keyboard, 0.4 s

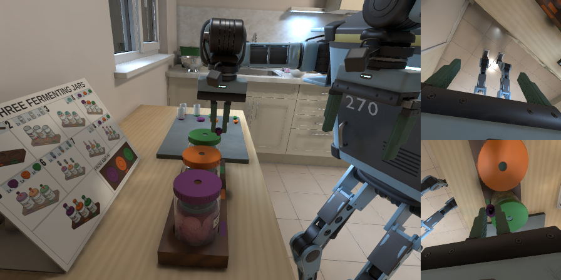R 32 207 538, -1 100 0, -100 -1 3, 16. L 267 152 376, 0 100 0, -37 0 93, 110. Base. Camera 396, 2 41 91, 100 -5 0

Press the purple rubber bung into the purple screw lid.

R> a21 s91 x3
